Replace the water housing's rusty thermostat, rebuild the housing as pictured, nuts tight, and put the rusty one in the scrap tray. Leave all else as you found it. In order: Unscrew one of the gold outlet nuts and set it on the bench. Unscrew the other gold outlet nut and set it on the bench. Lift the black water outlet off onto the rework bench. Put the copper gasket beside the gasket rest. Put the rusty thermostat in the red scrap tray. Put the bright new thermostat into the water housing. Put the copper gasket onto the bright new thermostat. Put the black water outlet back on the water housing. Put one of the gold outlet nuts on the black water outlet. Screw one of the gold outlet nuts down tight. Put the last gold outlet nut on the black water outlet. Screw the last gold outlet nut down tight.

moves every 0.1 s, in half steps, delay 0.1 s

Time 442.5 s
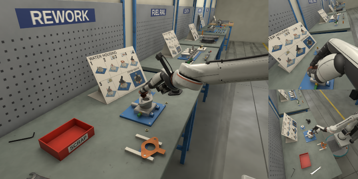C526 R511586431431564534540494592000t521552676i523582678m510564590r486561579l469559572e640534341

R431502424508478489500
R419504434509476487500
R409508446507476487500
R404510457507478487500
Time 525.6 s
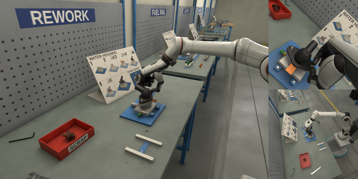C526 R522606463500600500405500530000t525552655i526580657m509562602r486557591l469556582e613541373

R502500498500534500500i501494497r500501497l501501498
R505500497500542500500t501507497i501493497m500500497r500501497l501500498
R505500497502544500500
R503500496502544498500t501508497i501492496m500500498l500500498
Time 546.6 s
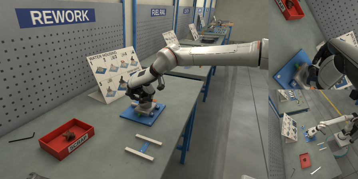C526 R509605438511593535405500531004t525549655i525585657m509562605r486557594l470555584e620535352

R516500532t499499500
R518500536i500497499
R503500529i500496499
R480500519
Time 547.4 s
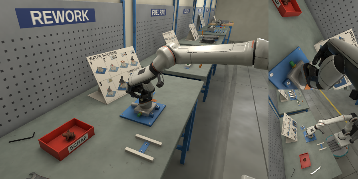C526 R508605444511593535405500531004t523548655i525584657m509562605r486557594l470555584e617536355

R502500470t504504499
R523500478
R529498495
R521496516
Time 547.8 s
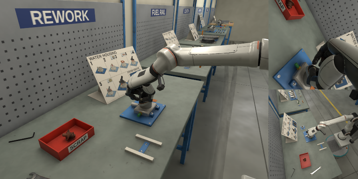C526 R509605438511593535405500531003t525549655i525584657m509562605r486557594l470555584e620535352

R516498532t500499500
R519498538t499499500
R503502529i500496499
R480502519
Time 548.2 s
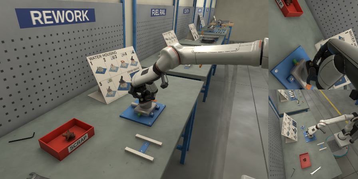C526 R512604443511593534405500531004t525549654i525586657m509562605r486557594l470555584e620535353

R473500503500500500500i500499499
R480504486i500501500
R488502475
R490498468t502501500
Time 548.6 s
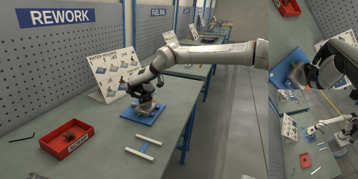C526 R508605443511593535405500531005t522547655i525585656m509562605r486557594l470555584e617536355

R502500470
R523500478t504505499i500499500
R529498495
R521496516t500501500
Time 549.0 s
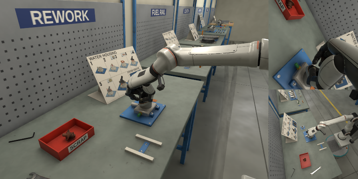C526 R510605438511593534405500531003t525549655i525585657m509562605r486557594l470555584e621535352

R517500530
R518500536t499499500
R503500529i500496499
R480502519
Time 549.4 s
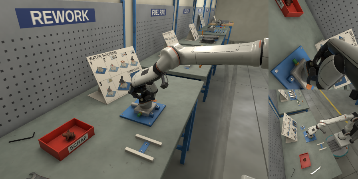C526 R512605443511593534405500531003t525549655i525586657m509562605r486557594l470555584e620535353

R473502503i500499500
R480504486
R488502475
R492500468t502501500
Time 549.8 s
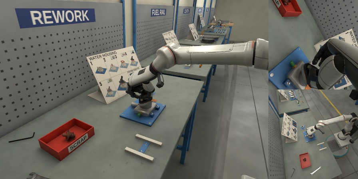C526 R508605443511593535405500531005t521547655i525584657m509562605r486557594l470555584e617536355

R502500468
R521500477t505505499
R529498497t502503499
R521496516t500501500
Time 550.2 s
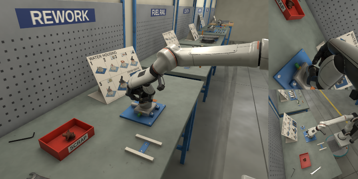C526 R509605438511593534405500531003t525548655i525584657m509562605r486557594l470555584e620535352

R517498530t499499500i500499499
R518500536i500497498
R515502525
R506502509i500497499
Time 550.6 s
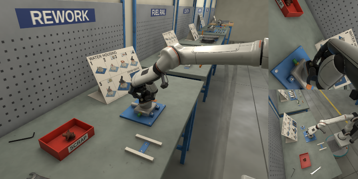C526 R513605444511593534405500531004t525549655i525586656m509562605r486557594l470555584e620535353

Ri500499500
hold
hold
R491500504
R476502510
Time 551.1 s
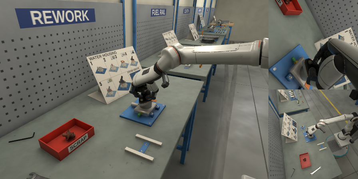C526 R513605444511593535405500531003t525549655i525585656m509562605r486557594l470555584e620535354

R471502503
R480504486
R491502474
R490500468
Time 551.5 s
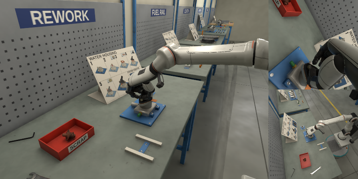C526 R508605443511593535405500531005t522547655i525585656m509562605r486557594l470555584e617536355

R502500470t503503499
R522500480t503505499
R529496497t501503499
R521496516t500501500
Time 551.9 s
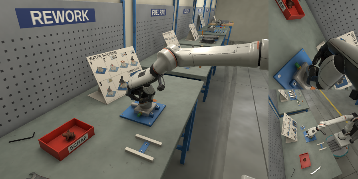C526 R509605438511593534405500531003t524549654i525585656m509562605r486557594l470555584e620535352

R517498530t500499500
R518498536
R503502529i500496499
R480502519i500497499
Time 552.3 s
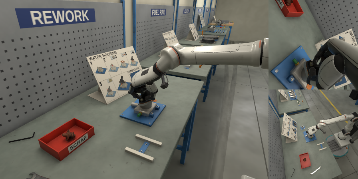C526 R512605444511593534405500531003t525549654i525585657m509562605r486557594l470555584e620535354

R473502503i500499500
R480506486
R488504475
R490500468
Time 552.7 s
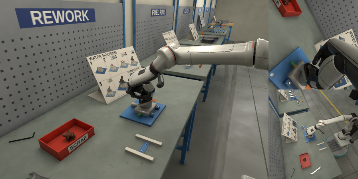C526 R508605444511593535405500531004t523548655i525585657m509562605r486557594l470555584e617536355

R502498470
R521500477t503504499
R529498495
R521496516t500501500
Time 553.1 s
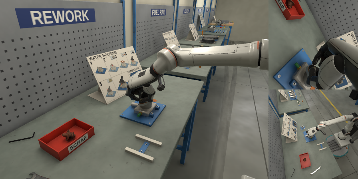C526 R509605438511593534405500531004t525548655i525585657m509562605r486557594l470555584e620535352

R516498532t499500500
R517500538
R503502529i500496499
R480502519i500497499
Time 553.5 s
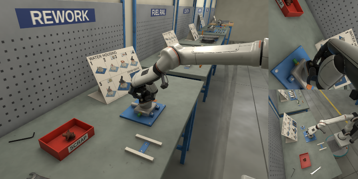C526 R512605443511593534405500531004t524549654i525586657m509562605r486557594l470555584e620535353

R475502505i500499499
R482506486
R489504473
R490500468
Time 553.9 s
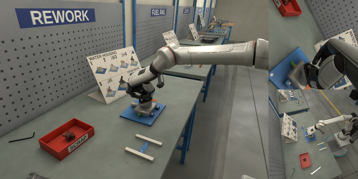C526 R508605444511593535405500531003t523548654i525584656m509562605r486557594l470555584e617536355

R502500470t504502500i500500501
R521500477t504504499
R529498497
R521496516t500501500
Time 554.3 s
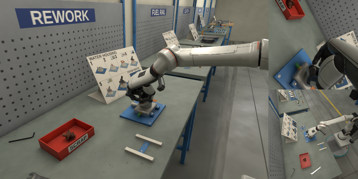C526 R509605438511593535405500531003t525549655i525585657m509562605r486557594l470555584e620535352

R516498532t499500500i500498499
R518500536
R503502529i500496498
R480502519
